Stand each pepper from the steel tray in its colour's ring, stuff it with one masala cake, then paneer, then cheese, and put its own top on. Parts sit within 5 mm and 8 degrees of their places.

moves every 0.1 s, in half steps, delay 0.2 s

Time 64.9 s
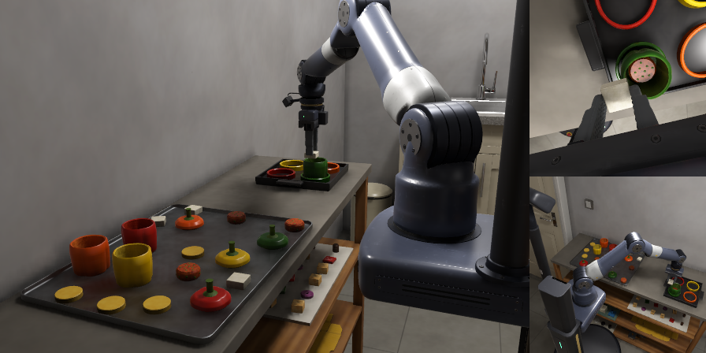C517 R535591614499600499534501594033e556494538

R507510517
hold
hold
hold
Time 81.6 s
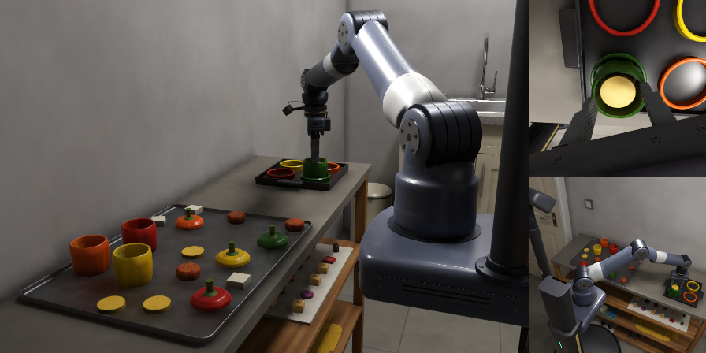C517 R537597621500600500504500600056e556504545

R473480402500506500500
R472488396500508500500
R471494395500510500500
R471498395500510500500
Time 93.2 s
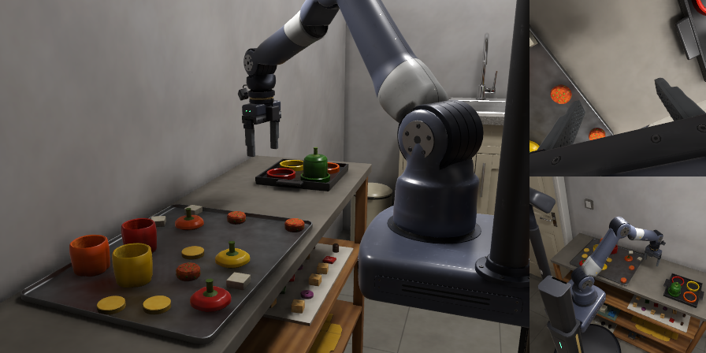C517 R496581576500600500559500581092e541480517

R430508420498494501500
R430508420500494500500
R430508417500494500500
R431508419
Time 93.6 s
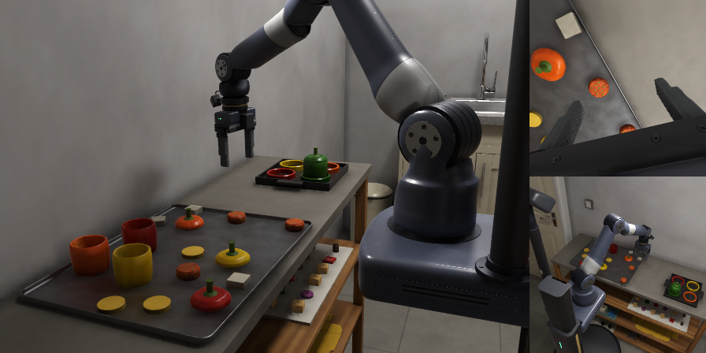C517 R480582558500600500555500583092e534479509

R430508420498496501500
R428508418498494501500
R428508418501494502500
R431510419501494502500
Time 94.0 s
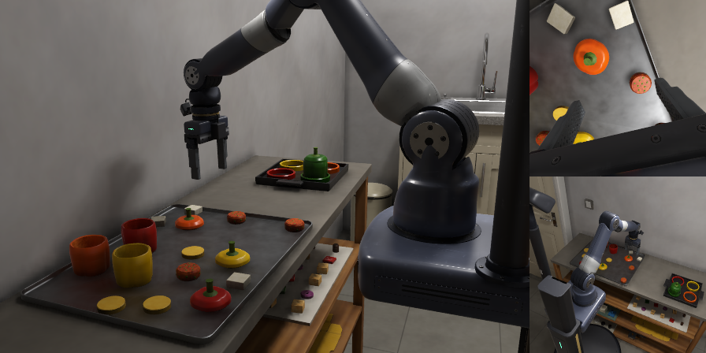C517 R464585540500600500552500585092e526480502

R430510420498494501500
R430510420498494501500
R430510420500496500500
R432512420500496500500
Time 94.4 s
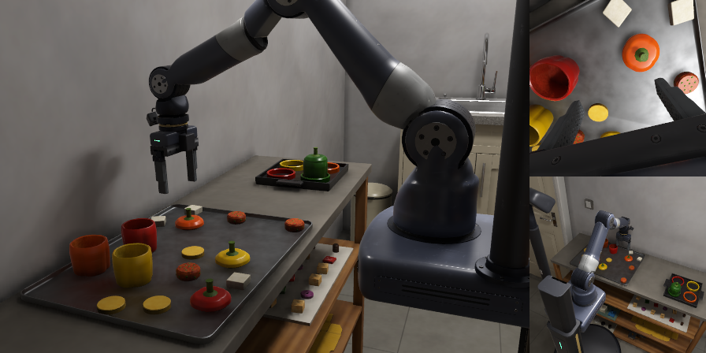C517 R448587522500600500548500587092e517485494

R430514417498494501500
R431514419
R430516420501496502500
R430518420501496502500
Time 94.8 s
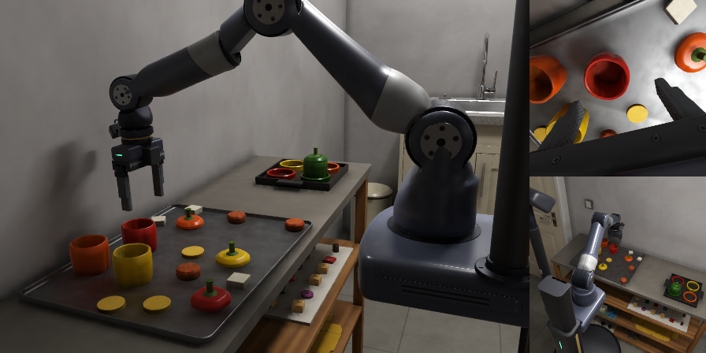C517 R432590504500600500545500589092e507492486

R433520422498496501500
R439522430498496501500
R454524449
R473520467
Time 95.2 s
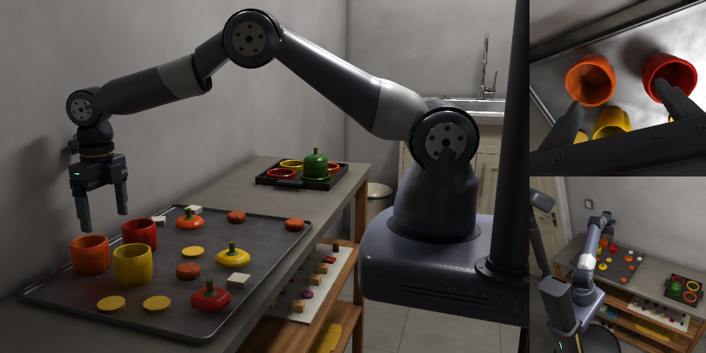C517 R417595487500600500543500590092e497505478

R489510488
R498502497
hold
R504498502
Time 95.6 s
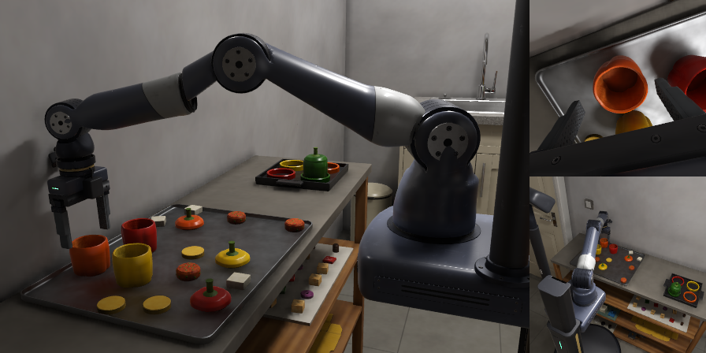C517 R411598481500600500542500591092e492515474

R504498502
R504500502
R503508505
R504520509500502500500
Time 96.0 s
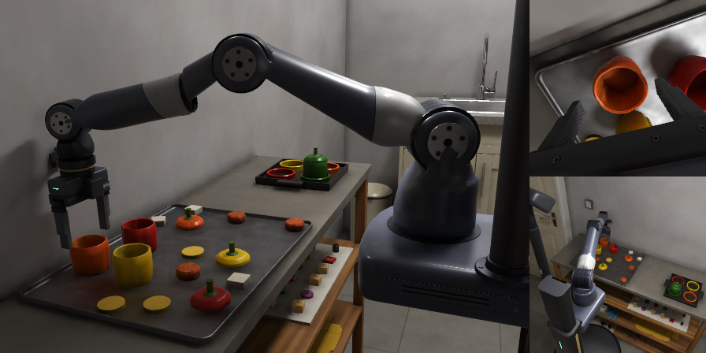C517 R411599481500600500542500591092e492515474

R503534508
R502540503
R503536501
R503524501
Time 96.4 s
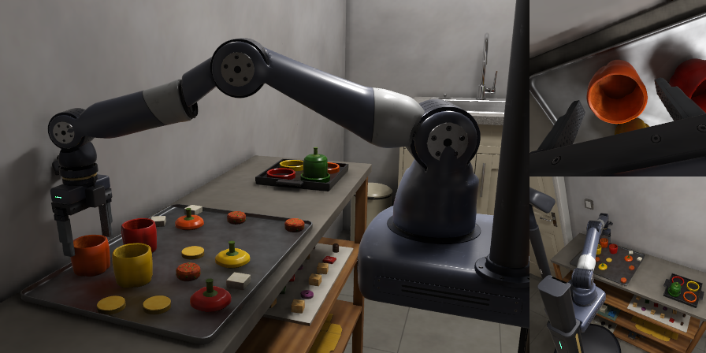C517 R411604482500600500543500590092e492517475

R503512501
hold
hold
R503498501500500500475
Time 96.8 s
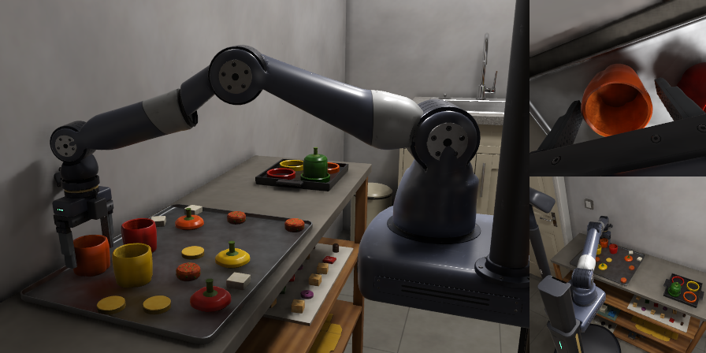C517 R411609482500600500543500590092e491520475

hold
hold
hold
hold
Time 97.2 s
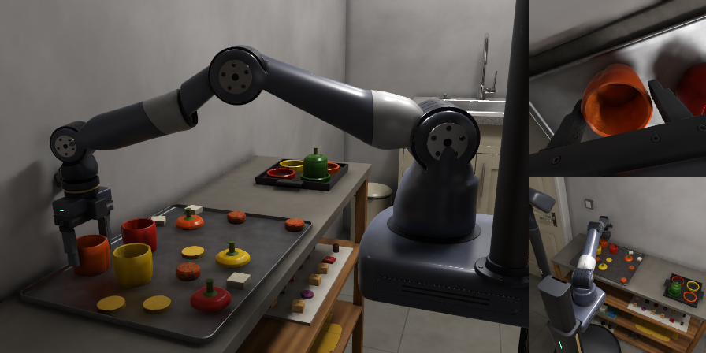C517 R411609482500600500543500590073e491520475

hold
hold
R503498501500500500497
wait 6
R503498505
hold
hold
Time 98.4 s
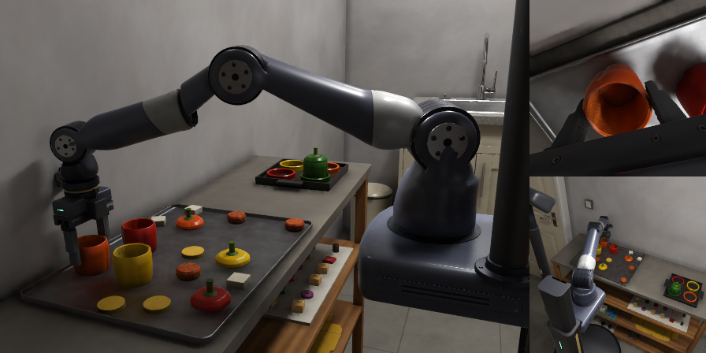C517 R411609482500600500543500590069e491520475

hold
R503480501
R503456501
R507428503
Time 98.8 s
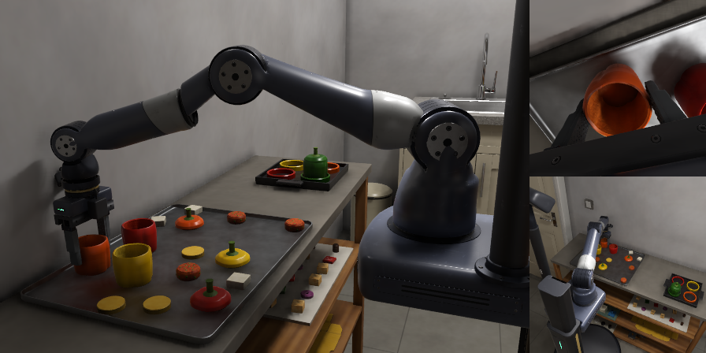C517 R412609482500600500543500590069e491520475

R511412509
R532416529
R552428552500502500500
R564446568500504500500
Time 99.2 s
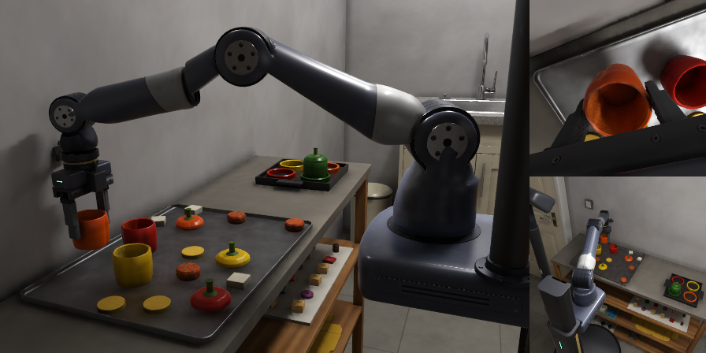C517 R413593484500600500543500590069e493512475

R571458573500506500500
R573468574500506500500
R574474575500504500500
R574478575500504500500
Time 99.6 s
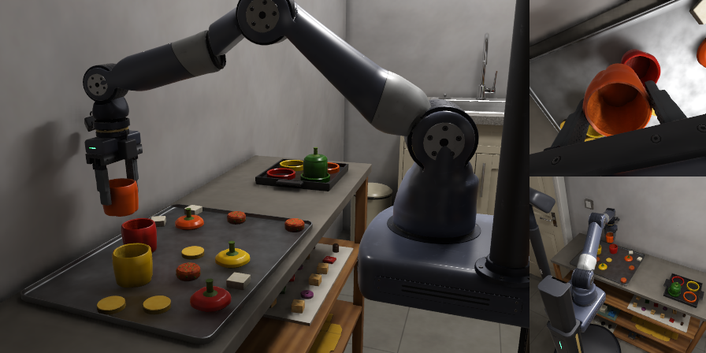C517 R427583498500600500546500589069e504495481

R575480577500506500500
R575484577500506500500
R575486577500506500500
R575488577502506499500
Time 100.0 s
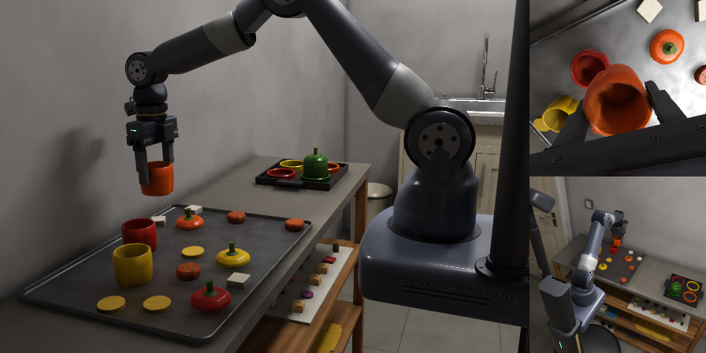C517 R443578515499600500549501587069e515484488

R575488577502506499500
R574490575500506500500
R574492575500506500500
R575492577500506500500
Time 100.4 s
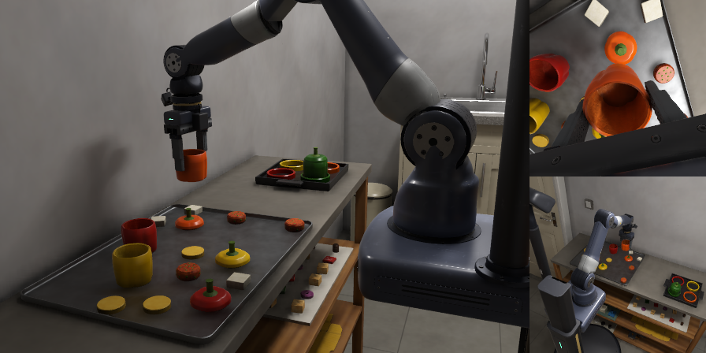C517 R459576532500600500553500585069e525478495

R575494577500506500500
R573494574502506499500
R574496575502506499500
R574496575500506500500
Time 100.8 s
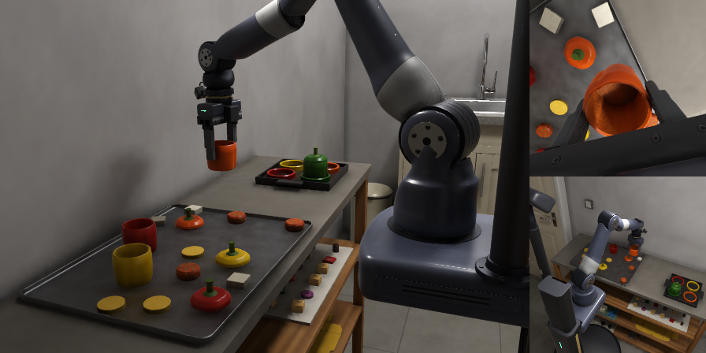C517 R476575549499600500557501582069e533475501

R575496577500506500500
R575498577502506499500
R575500577502506499500
R573500577500506500500
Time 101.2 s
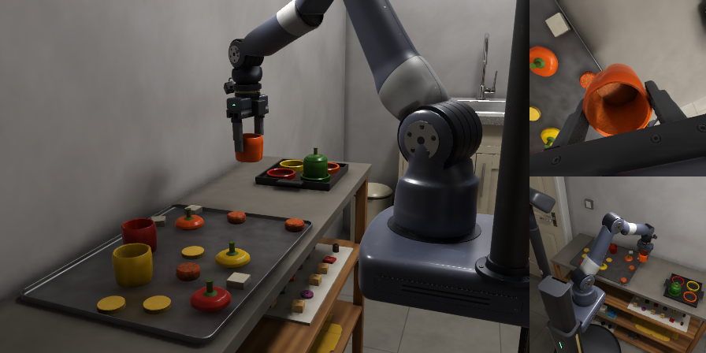C517 R492575565499600500560501580069e540475508

R574500575500506500500
R575500577
R575500577502504499500
R574502575502506499500
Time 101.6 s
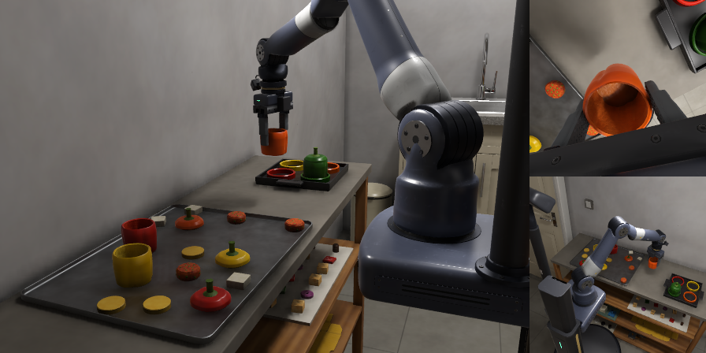C517 R508575582499600500564501577069e546477516

R574504575500506500500
R570506573500504500500
R564506568
R552508552502502499500
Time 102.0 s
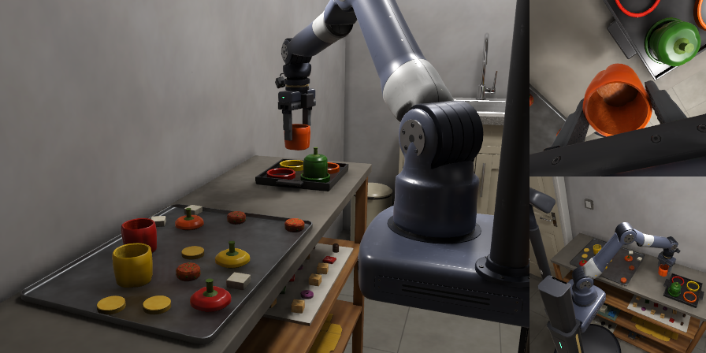C517 R524576599499600500567501575069e552482526

R533508531
R516504513
hold
hold
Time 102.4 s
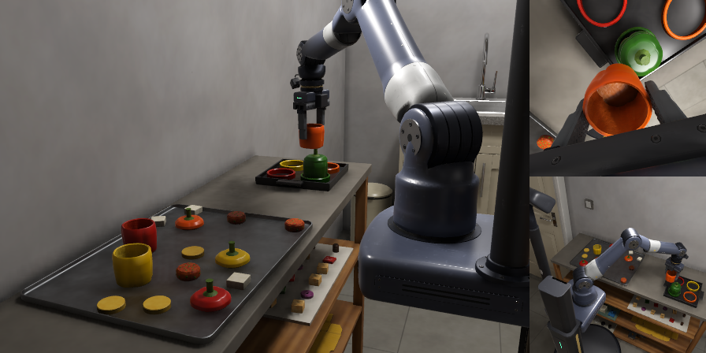C517 R534578609500600500567500574069e557488533

R499496498
hold
B500496500
B500485500
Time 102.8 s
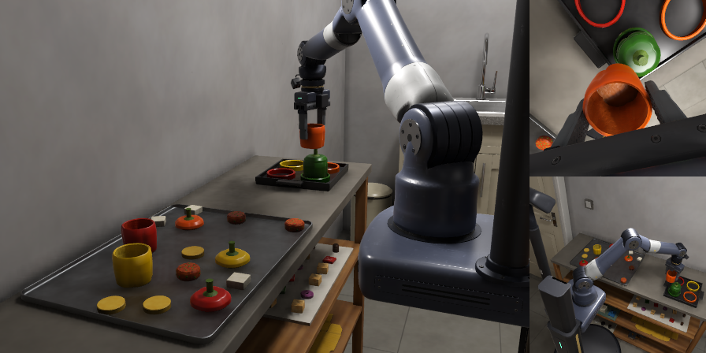C517 R534578609500600500567500574069e557488533

B501470500
B501457500
B501448500
R503500501 B501444501
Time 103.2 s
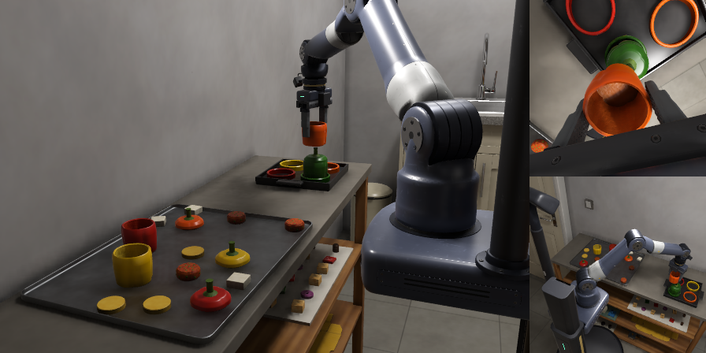C517 R537578617500600501567499574069e559488539

B502446501
B502452500
B501461500
B500475500
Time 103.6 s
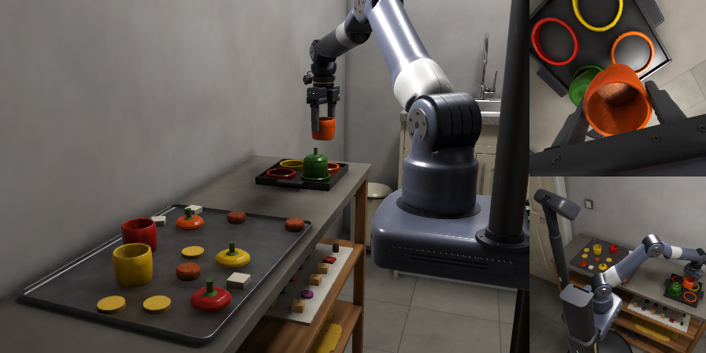C517 R546578640500600500567500574069e568488561

hold
hold
hold
hold
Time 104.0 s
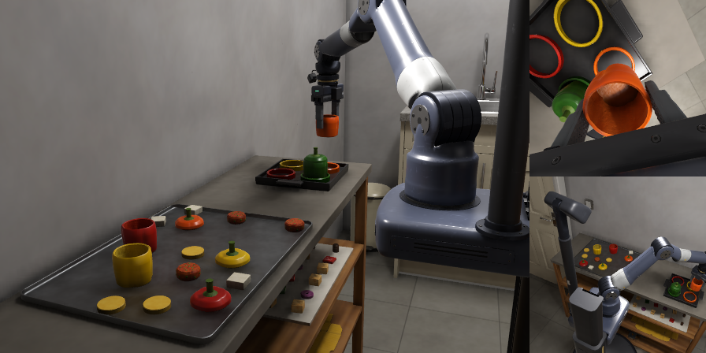C517 R549578648500600500567500574069e572488572

hold
hold
hold
R501516497
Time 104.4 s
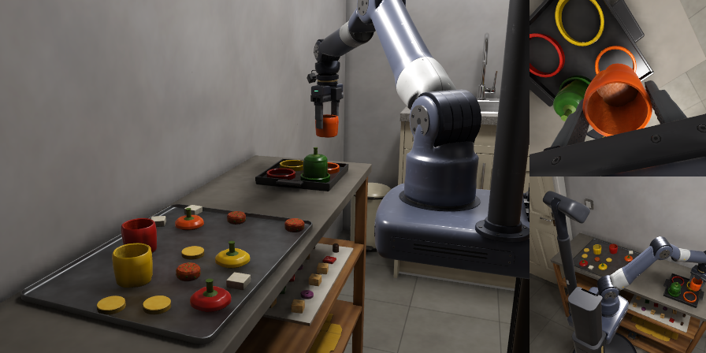C517 R549578648500600500567500574069e572488572

R499538496
R497564495
R495576496
R498566497
R501546497
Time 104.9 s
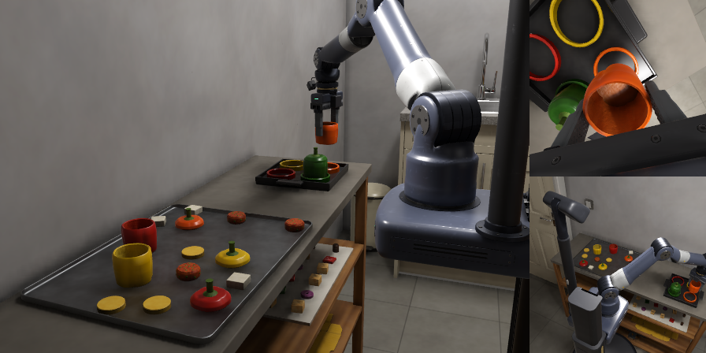C517 R548586647500600500567500574069e571491574

R501522497
hold
hold
hold
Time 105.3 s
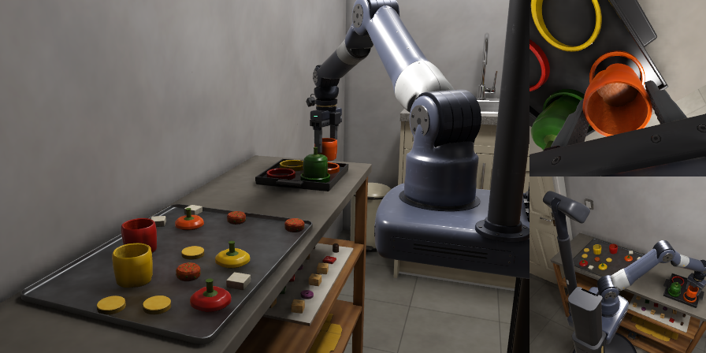C517 R548597647500600500567500574069e570495577

hold
hold
R501498497
R499498496
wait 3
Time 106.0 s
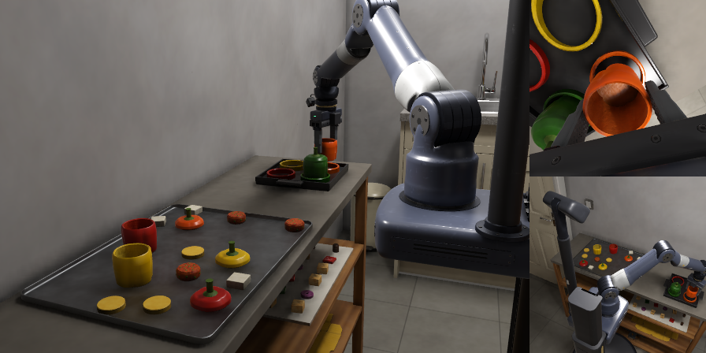C517 R548597647500600500567500574069e570495577

R500512500
R499524503
R501532502
R503532501
R502526499
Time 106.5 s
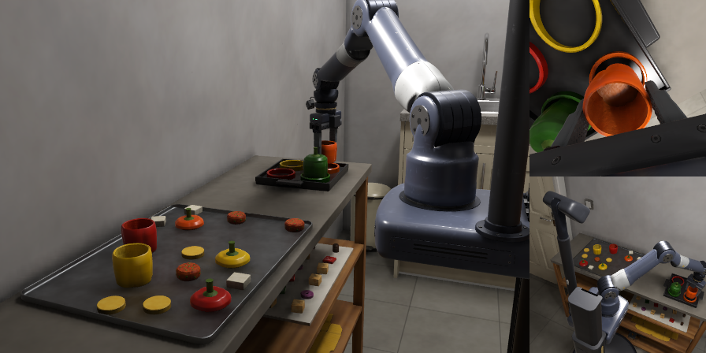C517 R548600647500600500567500574069e569496578

R499518498500500500519
R499510498
hold
hold
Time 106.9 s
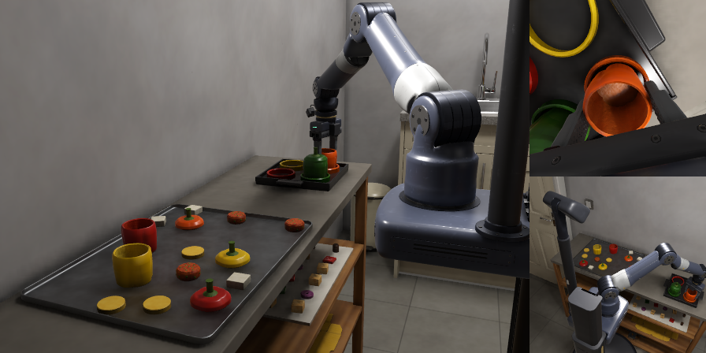C517 R548606647500600500567500574069e569500580

hold
hold
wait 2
R502480499
R501458497
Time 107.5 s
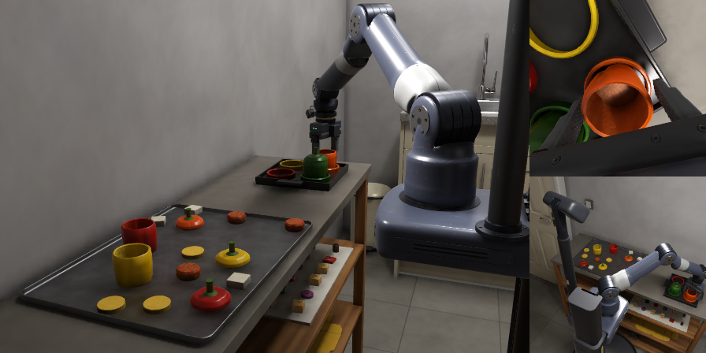C517 R548607647500600500567500574088e568500580

R501430497
R500412493
R488410474500494500500
R471428450500486500469
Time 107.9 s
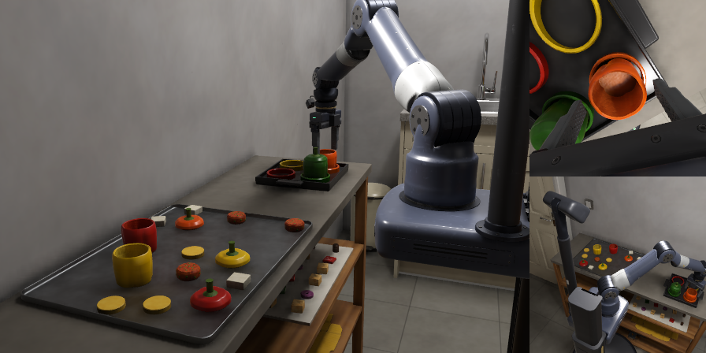C517 R548596647500600500567500574088e569496577

R454456427500476500500
R446482416500468500500
R445498414500464500500
R449504416500462500500
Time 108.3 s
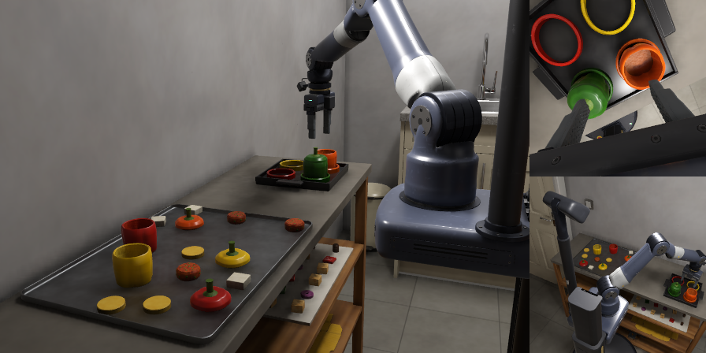C517 R540583635500600501557500582074e568484567

R453508423498462501500
R455508425498462501500
R458510430500462500500
R459510431500464500500
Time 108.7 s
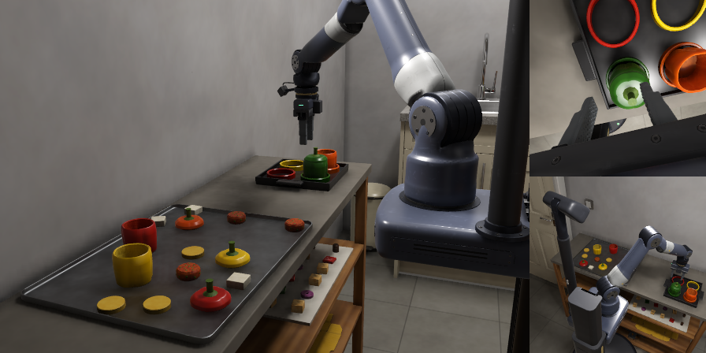C517 R529584618500600500531500595057e564478557

R458510434500464500500
R458512434500462500500
R460514436498464501500
R460514436498464501500
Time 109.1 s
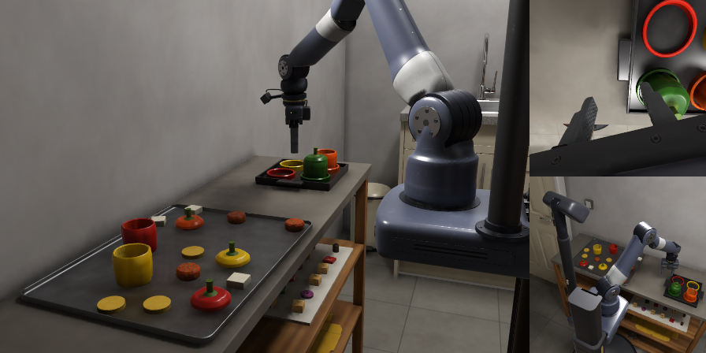C517 R519587603500600501503499600057e560475550

R462514436500464500500
R462514436500462500500
R461516437500464500500
R461518437498464501500
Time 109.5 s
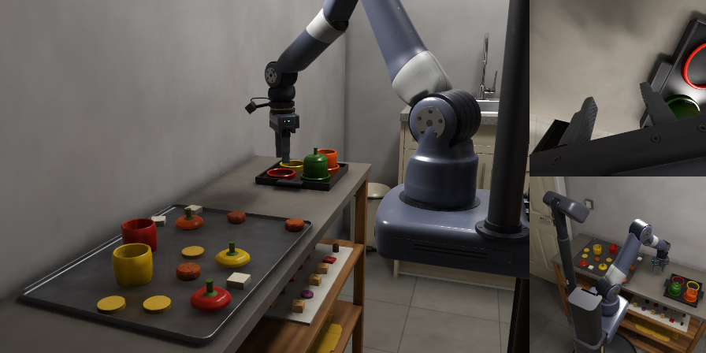C517 R510590589500600501475499597057e555474544

R461518435498464501500
R459518431500462500500
R457520432500462500500
R456522431498464501500
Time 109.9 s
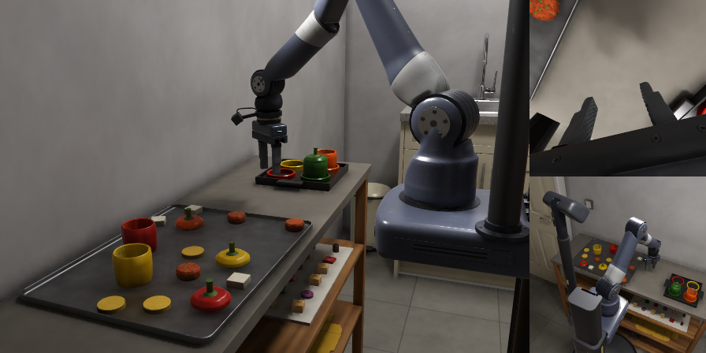C517 R501594575500600500449500586057e549474539

R454526427498464501500
R452530424500462500500
R451534422500464500500
R455538425500470500500
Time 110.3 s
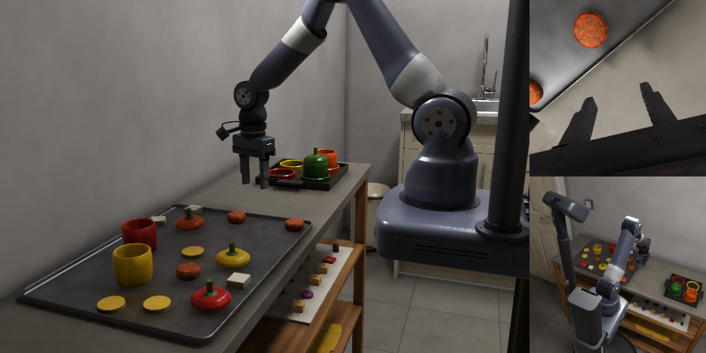C517 R491600559500600500427500568057e542477533

R467536443498480501500
R479528466498490501500
R491516487
hold
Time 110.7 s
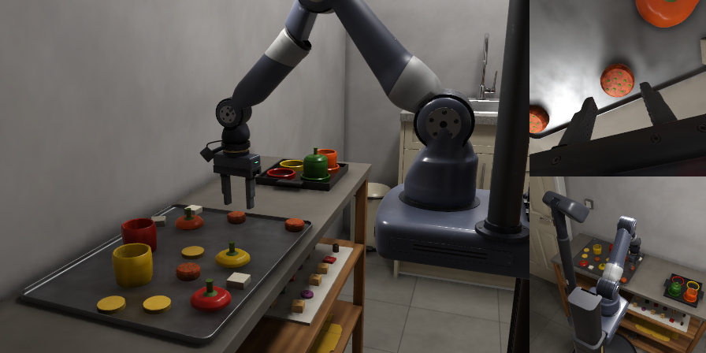C517 R482608545501600500415500553057e533482527

hold
R503498501
hold
hold
hold
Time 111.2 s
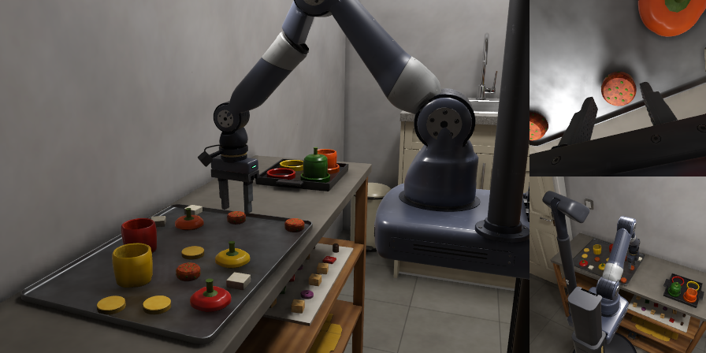C517 R481609544500600500415500552057e531484527

R504498502
hold
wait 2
R500508500
R497516499
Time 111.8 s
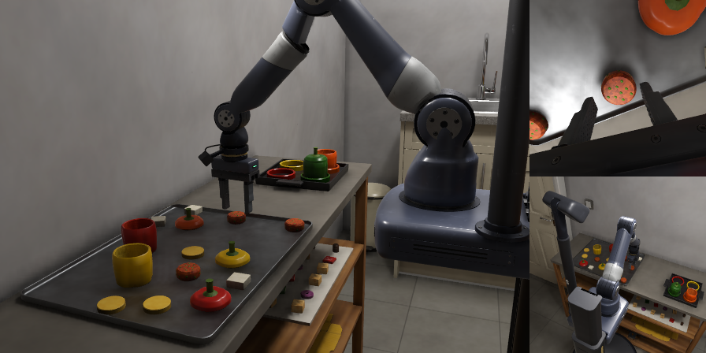C517 R481609544500600500415500552057e531483527

R497520499
R500516500
R502508499
hold
